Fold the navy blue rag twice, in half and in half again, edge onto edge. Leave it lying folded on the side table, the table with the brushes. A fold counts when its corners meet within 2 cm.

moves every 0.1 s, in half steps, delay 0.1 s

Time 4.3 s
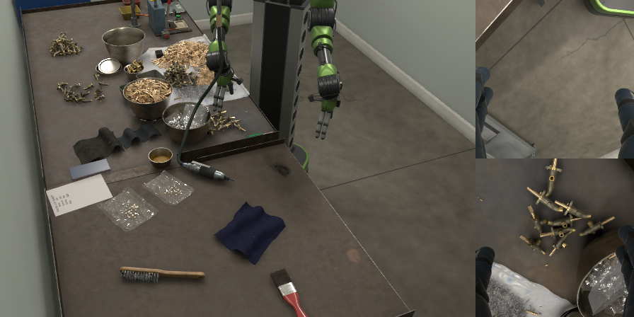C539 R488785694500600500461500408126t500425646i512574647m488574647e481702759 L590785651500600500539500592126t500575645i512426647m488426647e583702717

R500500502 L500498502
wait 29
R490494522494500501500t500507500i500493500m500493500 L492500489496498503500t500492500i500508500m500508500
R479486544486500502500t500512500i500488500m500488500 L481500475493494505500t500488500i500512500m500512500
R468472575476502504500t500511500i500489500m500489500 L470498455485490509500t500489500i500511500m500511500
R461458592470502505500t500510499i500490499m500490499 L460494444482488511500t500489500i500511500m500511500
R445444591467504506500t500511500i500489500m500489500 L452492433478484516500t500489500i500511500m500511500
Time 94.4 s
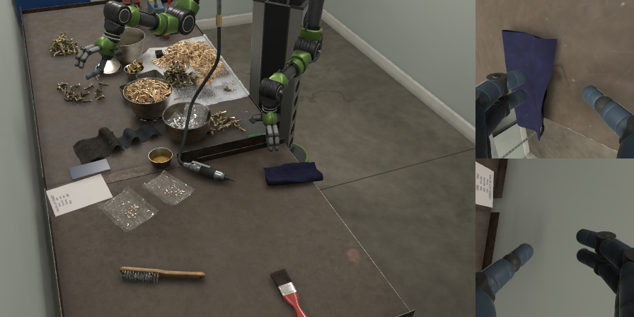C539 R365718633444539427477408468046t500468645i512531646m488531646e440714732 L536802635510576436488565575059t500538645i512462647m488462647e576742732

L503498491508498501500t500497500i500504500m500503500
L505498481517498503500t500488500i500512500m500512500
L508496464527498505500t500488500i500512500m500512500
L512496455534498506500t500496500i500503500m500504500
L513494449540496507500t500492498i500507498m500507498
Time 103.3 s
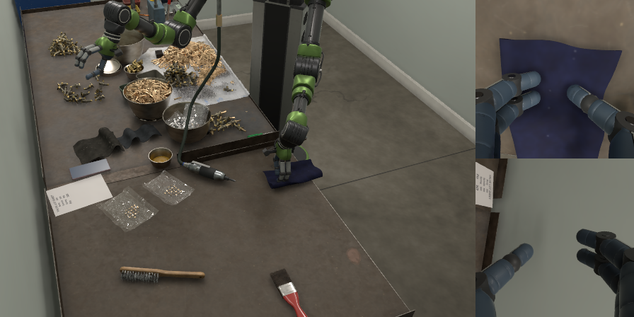C539 R365718633444539427477408469046t500468645i512531646m488531646e436726727 L543813605494599485471513595029t500522644i512477646m488477646e569738680

L505504493t500508502
L505502495504500501500t500503501m500501500
L505502495502500500500t500495499i500504499m500504499
Lt500489497i500507498m500507498
L504500497t500489497i500507498m500507498
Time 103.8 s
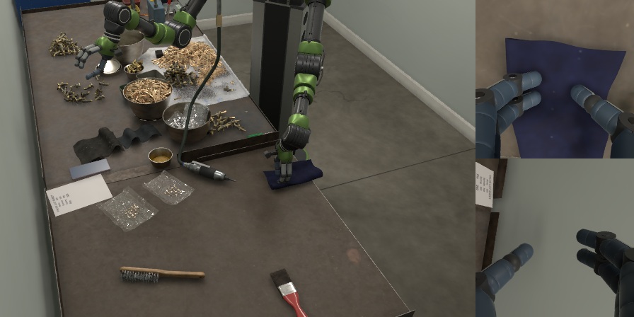C539 R365718633444539427477408469046t500468645i512531646m488531646e436726727 L544813603493599489471509595028t500524645i512479646m488479646e569732675

L504498497
Lt500499500i500501500m500501500
L502498502t500502502i500499501m500499501
Lt500503502
Lt500503502i500498501m500498501
Li500499501m500499501
Lm500499501
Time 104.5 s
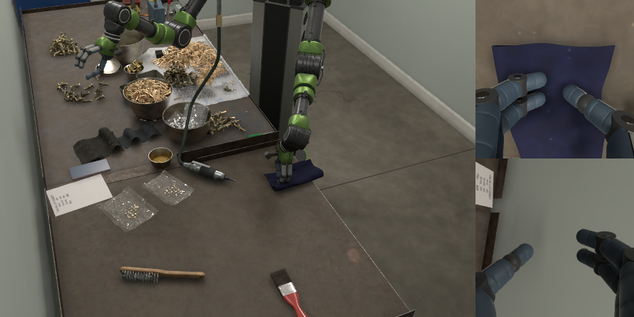C539 R365718633444539427477408468046t500468645i512531646m488531646e436726727 L544813602493599488471509595018t500518644i512482646m488483645e569731674

L501490504492500501500t500502501
L501476504481500505500
L501464506471500509500
L503452508471500509500
L503448508475500506500t500504500i500495500m500495500
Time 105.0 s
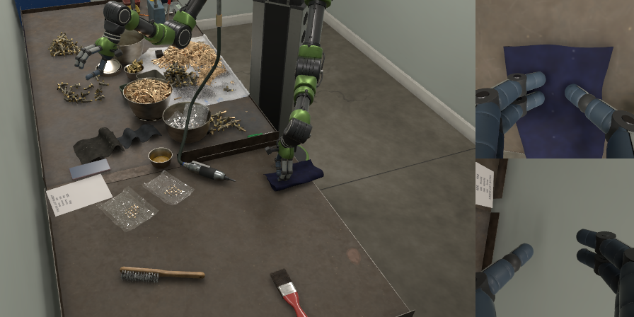C539 R365718633444539427477408468046t500468645i512531646m488531646e436726727 L544809602490597477470519594021t500520645i512482646m488482646e571739682

L501462504t500505500
hold
hold
hold
hold
